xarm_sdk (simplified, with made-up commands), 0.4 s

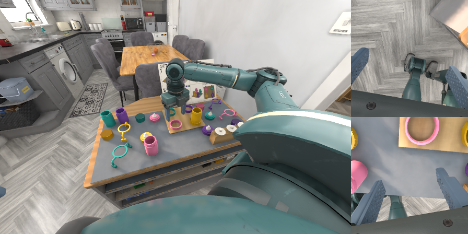R 423 -312 160, 0 0 -100, -5 -100 0, 73. L 419 278 199, -1 1 -100, 11 -99 -1, 110. Base. Head -38 41. Camera 95 -52 512, 59 -47 -66, -62 -78 0
right.set_servo_cartesian([422.5, -311.8, 159.5, 179.9, 0.1, -3.1])
right.set_gripper_position(566)
left.set_servo_cartesian([419.0, 278.3, 199.2, -179.6, 0.3, 6.2])
left.set_gripper_position(850)
base.move(0.0, 0.0, 0.0)
head.move(-38.3, 41.2)

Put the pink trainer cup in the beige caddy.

right.set_servo_cartesian([419.1, -209.3, 143.9, 179.9, 0.1, -3.6])
left.set_servo_cartesian([418.9, 278.5, 198.9, -179.6, 0.3, 6.2])
base.move(-0.1, 0.2, 0.0)
head.move(-38.1, 41.1)
